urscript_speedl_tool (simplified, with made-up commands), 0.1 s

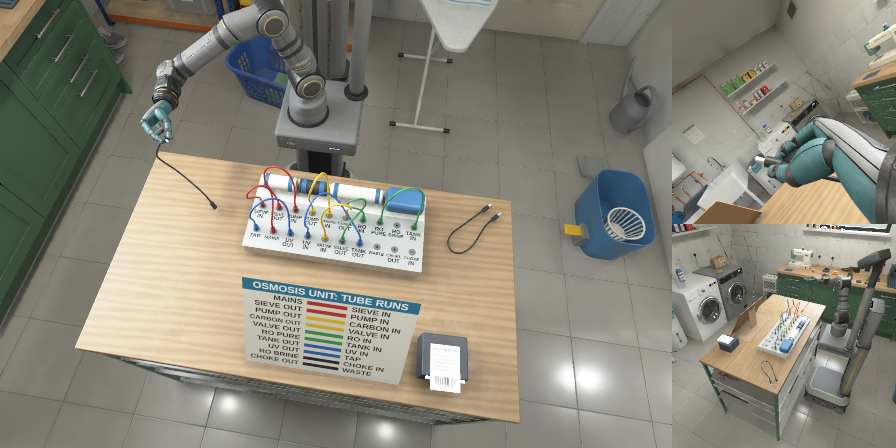R -415 846 668, 57 7 -82, -82 0 -57, 2, tips 13 29 105, 13 50 106, 6 38 52. Base. Camera 1191, 2 89 45, 100 -2 0

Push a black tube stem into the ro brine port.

speedl(in_tool([0.208, -0.033, -0.028, -0.08, -0.03, 0.06]), a=5)
rq_move(255)
set_thumb([0.010, 0.030, -0.010])
set_index([0.010, -0.020, -0.010])
set_middle([0.000, 0.000, 0.000])
set_base([0.000, 0.000, 0.00])
